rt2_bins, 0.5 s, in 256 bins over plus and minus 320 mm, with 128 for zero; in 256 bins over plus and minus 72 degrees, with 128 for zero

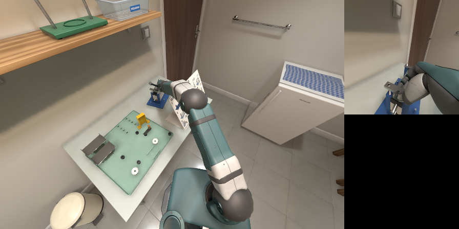R 695 483 174, 6 59 -80, 100 -4 5, 6, tips 16 31 125, 16 59 126, 7 45 62. Base. Camera 13 189 803, 59 13 -80, 21 -98 0

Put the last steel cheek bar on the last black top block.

0 128 127 127 127 128 128 255 128 128 128 128 128 128 128 128 128 128 128 128
